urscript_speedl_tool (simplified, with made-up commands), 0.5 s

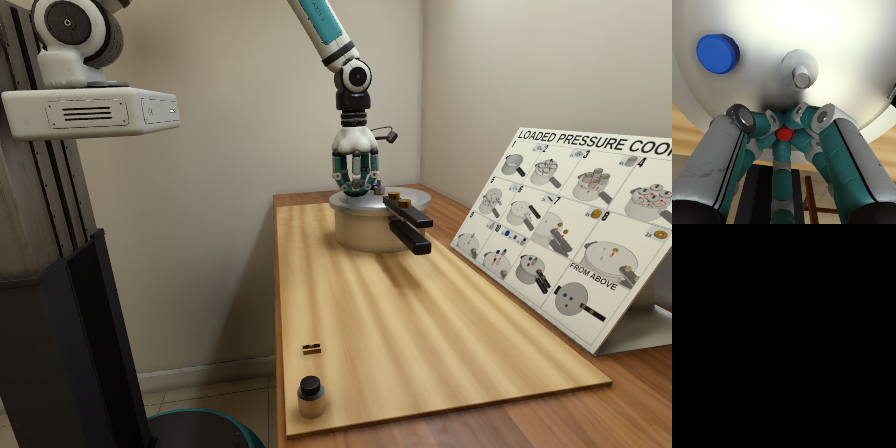R 39 194 898, 0 100 0, -56 0 -83, 12, tips 0 -13 147, 13 -5 146, 5 14 146, -10 10 146, -13 -5 146. Base. Camera 328, -1 30 96, 100 4 0

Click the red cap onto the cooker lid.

speedl(in_tool([-0.001, 0.001, 0.001, 0.00, 0.00, 0.00]), a=5)
rq_move(222)
set_thumb([0.000, -0.021, 0.004])
set_index([0.023, -0.007, 0.005])
set_middle([0.015, 0.020, 0.005])
set_ring([-0.015, 0.020, 0.005])
set_little([-0.023, -0.008, 0.006])
set_base([0.000, 0.000, 0.000])
